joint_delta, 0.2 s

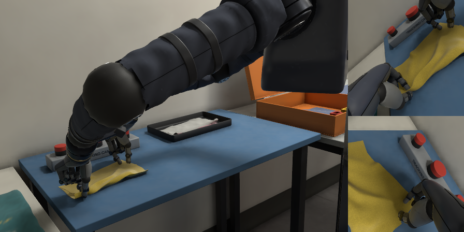R joints 56 3 -77 65 35 -73 63, 572 51 19, -23 0 -97, 97 2 -23, 9, tips 15 30 124, 15 64 125, 6 44 74, -10 40 66, -21 39 59. L joints 56 56 -86 92 52 -32 27, 553 265 14, 0 0 -100, -91 41 0, 0, tips 16 -39 123, 17 -54 123, 6 -45 63, -10 -43 56, -22 -42 51. Torso joints 753. Base. Camera -77 888 441, 46 -85 -26, -88 -46 -6

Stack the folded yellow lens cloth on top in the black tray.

R500499500496500501499502t500500500i499504501m500500500r500500499l499500499 L500498499496502501498500t501488495i502509496m500501501r500500500l500500500 B500500500
